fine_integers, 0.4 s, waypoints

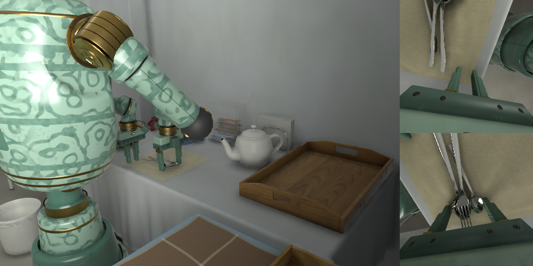R 380 -50 15, -1 0 -100, 100 -1 -1, 74. L 309 90 25, 0 0 -100, -100 0 0, 24. Base. Camera -334 -904 495, 68 66 -31, 68 -73 -5
38002,-4958,1504,-22268,-22085,39,7369,30947,9010,2478,-22174,22203,-34,2399,0,0,0

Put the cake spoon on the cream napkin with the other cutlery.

37965,-4950,1522,-22265,-22090,33,6920,30939,9010,2482,-22178,22188,-66,2399,23,-4,6
